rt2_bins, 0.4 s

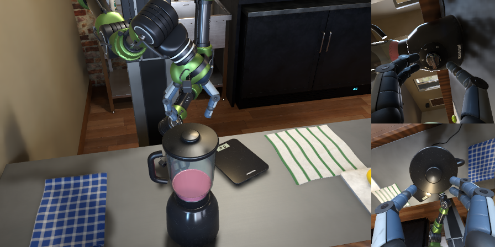R 738 53 448, 0 -1 -100, -17 -99 1, 65, tips 0 -42 145, 12 40 146, -12 40 146. L 620 50 87, 100 0 -5, -5 31 -95, 53, tips 0 36 146, 12 -34 146, -12 -34 146. Camera 1385 -51 892, -80 11 -59, 16 99 -3

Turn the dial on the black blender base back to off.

0 128 128 128 128 128 128 122 128 128 128 128 128 128 128 128 128 139 127 127 128 128 128 147 128 128 128 128 128 128 128 128 128
